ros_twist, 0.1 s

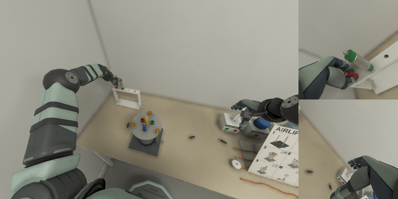R 455 -247 361, 1 0 -100, 100 0 1, 81, tips 13 -10 103, 18 89 104, 3 90 105, -11 90 102. L 668 438 199, 0 0 -100, -97 -25 0, 11, tips 12 -28 104, 20 -50 106, 5 -52 105, -8 -34 50. Base. Camera 131 22 718, 65 19 -73, 28 -96 0

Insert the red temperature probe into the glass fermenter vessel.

right_twist: {linear: {x: 0.000, y: 0.000, z: 0.000}, angular: {x: 0.00, y: 0.00, z: 0.00}}
right_gripper: {position: 0.081}
right_thumb: {thumb_x: 0.000, thumb_y: 0.000, thumb_z: 0.000}
right_index: {index_x: 0.000, index_y: 0.000, index_z: 0.000}
right_middle: {middle_x: 0.000, middle_y: 0.000, middle_z: 0.000}
right_ring: {ring_x: 0.000, ring_y: 0.000, ring_z: 0.000}
left_twist: {linear: {x: 0.002, y: 0.001, z: 0.119}, angular: {x: 0.00, y: 0.00, z: 0.00}}
left_gripper: {position: 0.000}
left_thumb: {thumb_x: 0.000, thumb_y: 0.000, thumb_z: 0.000}
left_index: {index_x: 0.000, index_y: 0.000, index_z: 0.000}
left_middle: {middle_x: 0.000, middle_y: 0.000, middle_z: 0.000}
left_ring: {ring_x: 0.000, ring_y: 0.000, ring_z: 0.000}
cmd_vel: {linear: {x: 0.000, y: 0.000}, angular: {z: 0.00}}
